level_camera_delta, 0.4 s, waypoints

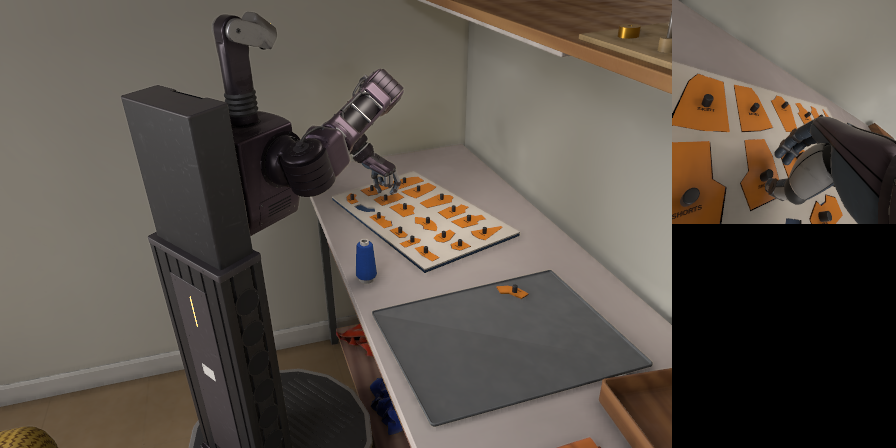R 87 735 1488, 4 100 0, 95 -3 -31, 25, tips 12 21 105, 20 58 106, 6 58 105, -8 34 55, -19 34 49. Base. Camera 782, -4 49 87, 100 8 0

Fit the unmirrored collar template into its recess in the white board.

R618492391499497501501t500500500i500500500m500500500r500500499l500500500 B500500500
